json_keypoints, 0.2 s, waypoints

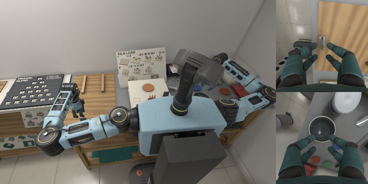R 421 -374 191, 0 0 -100, 84 54 0, 32, tips 19 -24 131, 19 24 131, -19 24 131, -19 -24 131. L 317 502 118, 0 0 -100, 99 10 0, 22, tips 19 19 131, 19 -19 131, -19 -19 132, -19 19 131. Base. Camera -298 210 918, 69 -9 -72, -11 -99 2
{"right": {"points": [421.6, -374.5, 311.2, 399.5, -388.6, 191.2, 443.2, -360.3, 191.2], "thumb": [18.7, -24.1, 131.1], "index": [18.6, 24.1, 131.1], "middle": [-18.6, 24.0, 131.2], "ring": [-18.6, -24.4, 130.8]}, "left": {"points": [317.5, 501.7, 237.9, 338.2, 503.6, 117.8, 296.5, 499.4, 117.9], "thumb": [18.8, 19.2, 130.7], "index": [18.6, -18.9, 130.9], "middle": [-18.6, -19.4, 131.5], "ring": [-18.6, 19.3, 131.5]}, "base": [0.0, 0.0, 0.000]}

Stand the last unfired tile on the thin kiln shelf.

{"right": {"points": [421.7, -374.6, 311.1, 399.6, -388.6, 191.2, 443.2, -360.4, 191.1], "thumb": [18.7, -24.6, 130.8], "index": [18.6, 24.3, 131.2], "ring": [-18.6, -25.1, 131.3]}, "left": {"points": [318.9, 499.6, 208.6, 339.6, 500.7, 88.5, 297.5, 498.0, 88.7], "thumb": [18.8, 19.7, 131.2], "index": [18.6, -19.0, 130.9], "middle": [-18.6, -20.0, 131.1], "ring": [-18.6, 19.2, 131.5]}, "base": [-0.1, -0.1, 0.000]}
